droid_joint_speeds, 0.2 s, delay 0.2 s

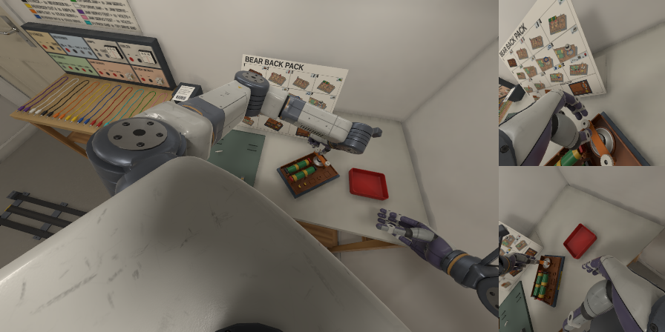R joints 46 69 -70 120 -99 34 -92, 443 -135 146, -18 89 -41, 79 -11 -60, 96, tips 15 -12 123, 21 106 124, 4 106 125, -13 107 122, -28 104 102. L joints 69 24 -91 89 42 -103 128, 574 149 73, 1 -1 -100, -47 -88 1, 24, tips 15 -27 124, 24 -66 125, 7 -67 125, -10 -40 66, -22 -39 59. Torso joints 760. Base. Head 47 60. Camera 95 48 634, 33 36 -87, 74 -68 0

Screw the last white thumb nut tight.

[0.00, 0.00, 0.00, -0.01, 0.03, 0.00, -0.03, 0.00, 0.000, 0.000, 0.000, 0.000, 0.000, 0.000, 0.000, 0.000, 0.000, 0.000, 0.000, 0.000, 0.000, 0.000, 0.000, 0.00, -0.01, -0.01, -0.02, 0.01, 0.00, 0.00, 0.75, 0.000, 0.000, 0.000, 0.000, 0.000, 0.000, 0.000, 0.000, 0.000, 0.000, 0.000, 0.000, 0.000, 0.000, 0.000, 0.000, 0.000, 0.000, 0.00, 0.00, 0.00]
